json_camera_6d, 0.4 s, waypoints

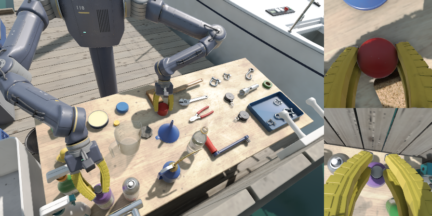R -196 260 561, 27 94 23, -86 34 -38, 19. L 4 6 1023, -4 87 49, -98 6 -20, 59. Camera 1748, 12 -58 -80
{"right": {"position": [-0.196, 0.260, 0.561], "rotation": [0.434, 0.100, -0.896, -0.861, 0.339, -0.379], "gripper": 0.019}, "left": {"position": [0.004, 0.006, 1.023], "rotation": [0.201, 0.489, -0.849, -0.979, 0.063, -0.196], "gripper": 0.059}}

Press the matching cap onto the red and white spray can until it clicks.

{"right": {"position": [-0.197, 0.256, 0.557], "rotation": [0.435, 0.107, -0.894, -0.862, 0.338, -0.379], "gripper": 0.000}, "left": {"position": [0.005, 0.006, 1.023], "rotation": [0.201, 0.489, -0.849, -0.979, 0.063, -0.195], "gripper": 0.049}}
